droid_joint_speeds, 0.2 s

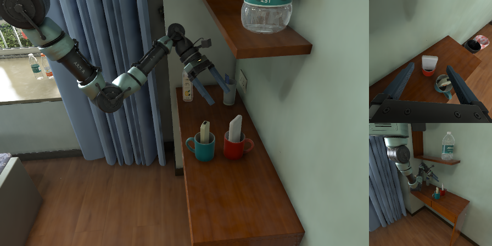R joints -54 18 -25 101 -41 -104 -115, 343 376 225, 74 -2 -67, -3 -100 0, 80. Torso joints 608. Camera 732 -261 682, -51 60 -61, 78 63 -3

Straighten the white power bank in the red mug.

done
